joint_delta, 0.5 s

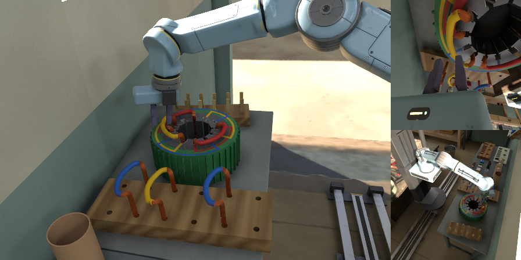R joints 31 63 36 50 -53 81 -145, 736 -203 156, 11 5 -99, -88 -47 -12, 25. Torso joints 537. Base. Camera 475 436 561, 24 -80 -55, -97 -23 -8

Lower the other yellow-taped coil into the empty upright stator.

R397441449616528468833500 B500500500
